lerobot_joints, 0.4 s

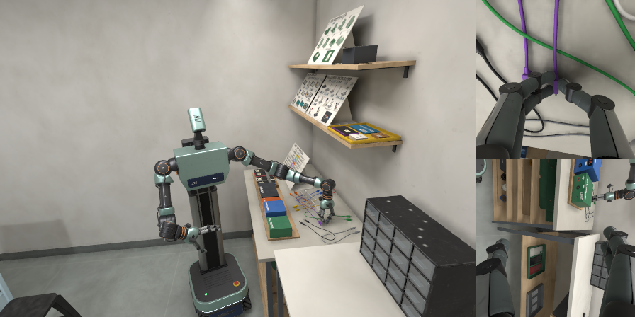R joints 22 6 100 68 -110 -59, 486 -75 978, -7 82 -56, 5 57 82, 126, tips 0 -75 146, 12 74 147, -12 74 147. L joints 21 57 54 57 -87 -126, 445 666 841, 8 -7 -99, 13 99 -6, 2, tips 0 11 145, 12 -8 146, -12 -9 147. Torso joints 703. Base. Camera 1527 -232 1800, -89 29 -35, 34 94 -8
{"right_j1.pos": 22.2, "right_j2.pos": 6.2, "right_j3.pos": 100.1, "right_j4.pos": 68.3, "right_j5.pos": -110.2, "right_j6.pos": -58.6, "right_grip.pos": 100, "right_thumb_x.pos": 0.0, "right_thumb_y.pos": -74.9, "right_thumb_z.pos": 145.6, "right_index_x.pos": 11.5, "right_index_y.pos": 73.6, "right_index_z.pos": 146.7, "right_middle_x.pos": -11.5, "right_middle_y.pos": 73.6, "right_middle_z.pos": 146.7, "left_j1.pos": 20.7, "left_j2.pos": 56.7, "left_j3.pos": 54.3, "left_j4.pos": 57.1, "left_j5.pos": -86.9, "left_j6.pos": -126.5, "left_grip.pos": 2, "left_thumb_x.pos": 0.0, "left_thumb_y.pos": 10.6, "left_thumb_z.pos": 144.8, "left_index_x.pos": 11.5, "left_index_y.pos": -8.4, "left_index_z.pos": 146.1, "left_middle_x.pos": -11.5, "left_middle_y.pos": -9.0, "left_middle_z.pos": 146.5, "t1.pos": 703.1, "forward.pos": 0.0, "left.pos": 0.0, "turn_left.pos": 0.0}

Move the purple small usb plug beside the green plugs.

{"right_j1.pos": 22.1, "right_j2.pos": 6.2, "right_j3.pos": 100.1, "right_j4.pos": 68.3, "right_j5.pos": -110.2, "right_j6.pos": -58.5, "right_grip.pos": 100, "right_thumb_x.pos": 0.0, "right_thumb_y.pos": -74.9, "right_thumb_z.pos": 145.6, "right_index_x.pos": 11.5, "right_index_y.pos": 73.6, "right_index_z.pos": 146.8, "right_middle_x.pos": -11.5, "right_middle_y.pos": 73.6, "right_middle_z.pos": 146.8, "left_j1.pos": 18.5, "left_j2.pos": 60.8, "left_j3.pos": 56.1, "left_j4.pos": 60.9, "left_j5.pos": -87.1, "left_j6.pos": -115.0, "left_grip.pos": 0, "left_thumb_x.pos": 0.0, "left_thumb_y.pos": 0.3, "left_thumb_z.pos": 140.4, "left_index_x.pos": 11.5, "left_index_y.pos": -0.2, "left_index_z.pos": 142.7, "left_middle_x.pos": -11.5, "left_middle_y.pos": -0.1, "left_middle_z.pos": 142.9, "t1.pos": 703.2, "forward.pos": -0.1, "left.pos": -0.1, "turn_left.pos": 0.0}
